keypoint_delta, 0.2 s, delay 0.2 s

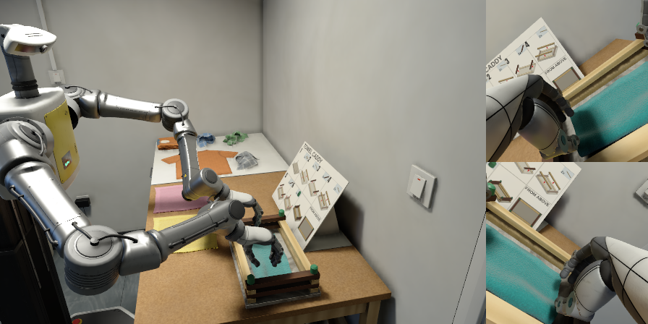R 49 670 817, 18 98 4, 97 -18 19, 31, tips 15 27 134, 25 74 135, 7 74 135, -11 74 131. L 7 673 1013, 19 98 3, -96 19 -19, 31, tips 15 -27 134, 25 -74 135, 6 -74 135, -11 -74 131. Base. Camera 771, -1 39 92, 100 2 0

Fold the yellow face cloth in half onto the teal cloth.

R494473498485500498495503500t499499500m500500500r500500500 L496472498493498498485504497t500499500i500499501m500499500r500500500 B500500500
